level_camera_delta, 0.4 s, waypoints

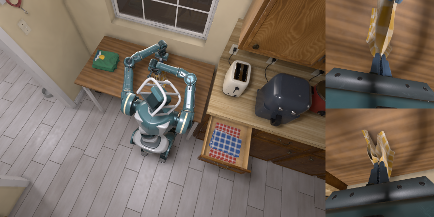R -28 1238 906, 10 95 28, -94 -1 34, 3. L 11 1256 1024, -4 99 -10, -94 0 34, 4. Base. Camera 2278, 2 91 42, 100 -2 0

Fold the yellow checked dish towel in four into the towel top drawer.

R499462496500500500502 L499462496500500500502 B500500500
